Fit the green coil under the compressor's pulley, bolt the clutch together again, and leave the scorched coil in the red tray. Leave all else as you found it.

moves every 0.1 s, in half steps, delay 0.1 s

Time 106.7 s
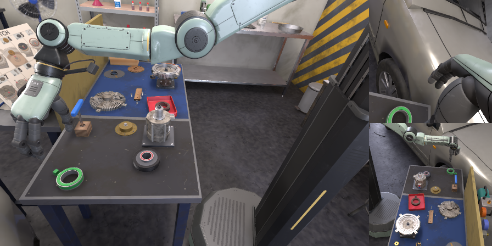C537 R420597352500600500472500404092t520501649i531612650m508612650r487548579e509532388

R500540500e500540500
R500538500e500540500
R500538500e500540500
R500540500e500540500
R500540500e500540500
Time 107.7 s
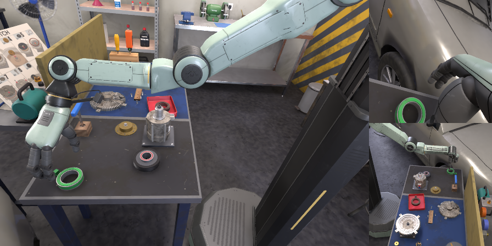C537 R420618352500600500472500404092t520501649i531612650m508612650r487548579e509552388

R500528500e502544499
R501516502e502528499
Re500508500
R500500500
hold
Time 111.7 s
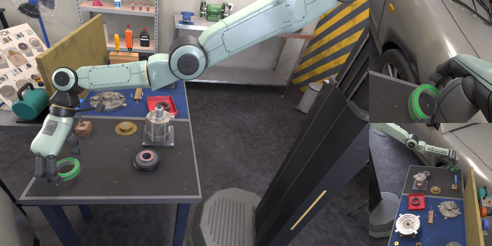C537 R420623352500600500472500404067t520511649i531597650m508597650r487549570e506544388

R500460500e500460500
R500458500e500460500
R500456500r500502499e502462499
R500458500e500462500
R502462499e500462500
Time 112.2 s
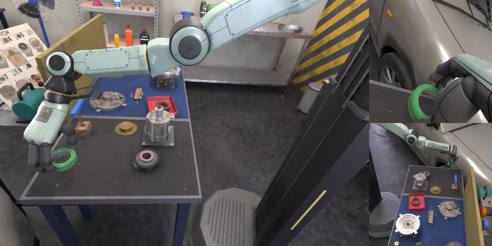C537 R420613352500600500472500404067t520511649i531597650m508597650r487551568e506535388

R500460500e500462500
R500460500e500462500
R501460502e500462500
R501458502e500462500
R500458500e500462500
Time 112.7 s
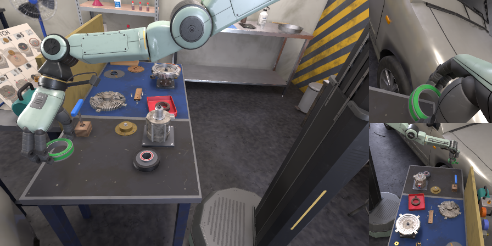C537 R420603352500600500472500404067t520511649i531597650m508597650r487552567e506524388

R502460499e502462499
R502460499e500458500
R500464500e496452500
R500472500e494454500
Re496474500
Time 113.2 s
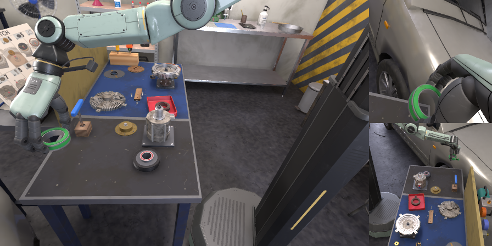C537 R420593352500600500472500404067t520511649i531597650m508597650r487552567e506513388

hold
hold
hold
hold
R505496507500506500500
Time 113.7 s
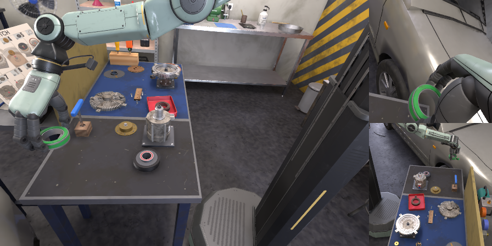C537 R420593352500600500472500404067t520511649i531597650m508597650r487552567e505509388

R512496512500514500500
R520496518500522500500
R523496519500526500500
R524498522500528500500
R528496525500532500500
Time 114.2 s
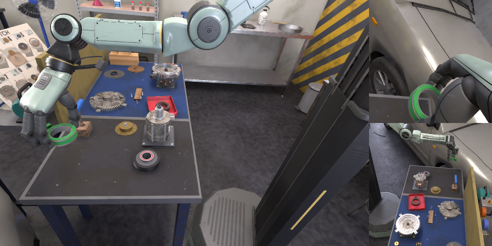C537 R424593356501600500456500410067t520511649i531597650m508597650r487552567e517524389

R531496528501536502500
R532496530501536502500
R532496530500536500500
R529496529500536500500
R531498528500536500500
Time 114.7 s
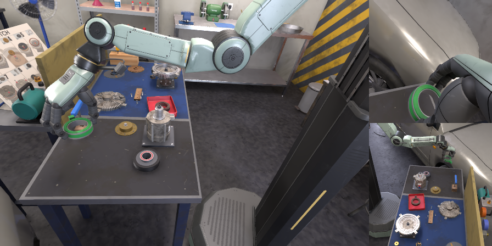C537 R433592364500600500428500430067t520511649i531597650m508597650r487552567e535540391

R531498528500536500500
R531498528500536500500
R531496526502536499500
R531496526502536499500
R529498529500536500500
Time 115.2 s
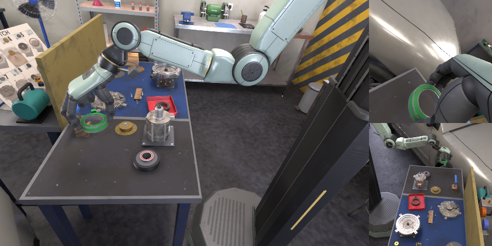C537 R442592372500600499407500463067t520511649i531597650m508597650r487552567e553549392

R530498531500536500500
R531498528502536499500
R531498528502536499500
R531498528500536500500
R531498526500534500500
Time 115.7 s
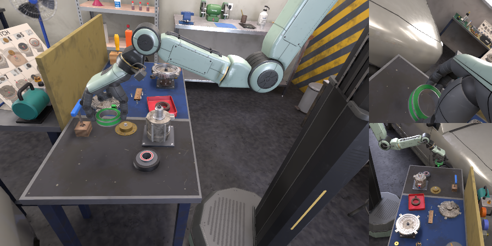C537 R449592380500600499400500493067t520511649i531597650m508597650r487552567e563553391

R531498526502534499500
R531498528502536499500
R531498528502536499500
R531498528501536497500
R531498528500536500500
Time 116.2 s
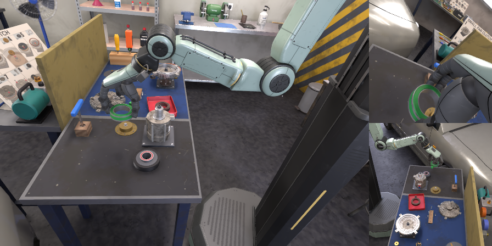C537 R458593387500600500404500527067t520511649i531597650m508597650r487552567e572555391

R531498528500536500500
R531498528502536499500
R531498528501536497500
R531498528499536498500
R529498529500536500500
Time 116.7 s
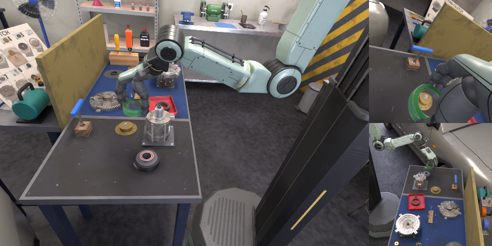C537 R467593395500600499419500559067t520511649i531597650m508597650r487552567e577556391

R529498529502536499500
R531498528501536497500
R531498528501536497500
R531498528502536499500
R531498528500536500500
